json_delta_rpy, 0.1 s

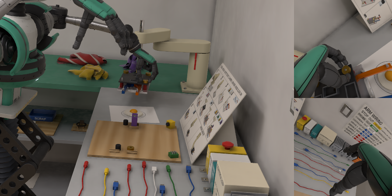R 393 -472 456, 0 0 -100, 100 0 0, 96, tips 15 -12 123, 21 106 124, 4 106 125, -13 107 122, -28 104 102. L 467 427 134, 0 0 -100, -100 -9 0, 22, tips 16 -28 125, 24 -64 125, 6 -65 125, -10 -41 57, -22 -41 52. Base. Camera 566 -1638 713, -4 95 -31, 99 7 8

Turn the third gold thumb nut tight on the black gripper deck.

{"left": {"position": {"x": 0.8, "y": -0.2, "z": -0.3}, "rotation": {"roll": -0.1, "pitch": 0.1, "yaw": 11.1}, "grip": 0.33, "ring": {"ring_x": 0.0, "ring_y": 0.0, "ring_z": 2.0}}}
